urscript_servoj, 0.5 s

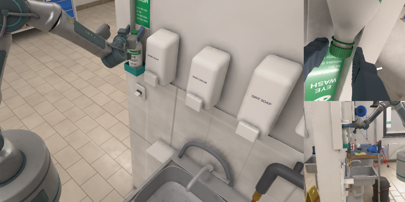R joints -79 23 111 -54 -59 36, -11 693 1523, -55 84 1, -84 -55 0, 49. Torso joints 469. Camera 748 12 1950, -51 57 -64, 73 68 2
servoj([-1.3786, 0.3963, 1.9402, -0.9470, -1.0354, 0.6233])
rq_move(115)
set_torso([0.469])

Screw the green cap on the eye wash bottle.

servoj([-1.3799, 0.3990, 1.9360, -0.9492, -1.0395, 0.6240])
